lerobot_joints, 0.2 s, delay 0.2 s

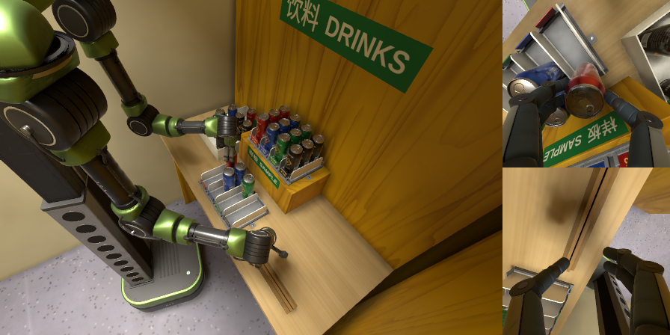R joints 31 3 94 38 -87 105, 474 -380 130, 0 0 -100, -71 -70 1, 49, tips 0 -33 145, 12 32 146, -12 33 146. L joints -27 5 98 -40 -100 -98, 480 93 166, 0 -1 -100, 45 89 -1, 49, tips 0 33 145, 12 -33 147, -12 -33 147. Torso joints 831. Base. Camera 293 -662 1010, 23 60 -77, 96 -29 6
{"right_j1.pos": 31.1, "right_j2.pos": 2.8, "right_j3.pos": 94.4, "right_j4.pos": 38.3, "right_j5.pos": -86.5, "right_j6.pos": 105.3, "right_grip.pos": 39, "right_thumb_x.pos": 0.0, "right_thumb_y.pos": -33.4, "right_thumb_z.pos": 145.1, "right_index_x.pos": 11.5, "right_index_y.pos": 32.5, "right_index_z.pos": 146.2, "right_middle_x.pos": -11.5, "right_middle_y.pos": 32.6, "right_middle_z.pos": 146.2, "left_j1.pos": -27.1, "left_j2.pos": 4.8, "left_j3.pos": 98.0, "left_j4.pos": -40.1, "left_j5.pos": -100.0, "left_j6.pos": -97.7, "left_grip.pos": 39, "left_thumb_x.pos": 0.0, "left_thumb_y.pos": 32.6, "left_thumb_z.pos": 144.7, "left_index_x.pos": 11.5, "left_index_y.pos": -33.2, "left_index_z.pos": 146.7, "left_middle_x.pos": -11.5, "left_middle_y.pos": -33.0, "left_middle_z.pos": 146.7, "t1.pos": 830.7, "forward.pos": 0.0, "left.pos": 0.0, "turn_left.pos": 0.0}

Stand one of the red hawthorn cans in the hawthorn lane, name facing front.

{"right_j1.pos": 31.1, "right_j2.pos": 2.7, "right_j3.pos": 94.4, "right_j4.pos": 38.3, "right_j5.pos": -86.5, "right_j6.pos": 105.3, "right_grip.pos": 39, "right_thumb_x.pos": 0.0, "right_thumb_y.pos": -33.7, "right_thumb_z.pos": 145.2, "right_index_x.pos": 11.5, "right_index_y.pos": 32.7, "right_index_z.pos": 146.1, "right_middle_x.pos": -11.5, "right_middle_y.pos": 32.9, "right_middle_z.pos": 146.1, "left_j1.pos": -26.4, "left_j2.pos": 5.3, "left_j3.pos": 93.5, "left_j4.pos": -39.0, "left_j5.pos": -97.0, "left_j6.pos": -96.0, "left_grip.pos": 27, "left_thumb_x.pos": 0.0, "left_thumb_y.pos": 13.4, "left_thumb_z.pos": 139.3, "left_index_x.pos": 11.5, "left_index_y.pos": -15.4, "left_index_z.pos": 141.9, "left_middle_x.pos": -11.5, "left_middle_y.pos": -15.3, "left_middle_z.pos": 141.9, "t1.pos": 830.9, "forward.pos": 0.0, "left.pos": 0.1, "turn_left.pos": 0.0}
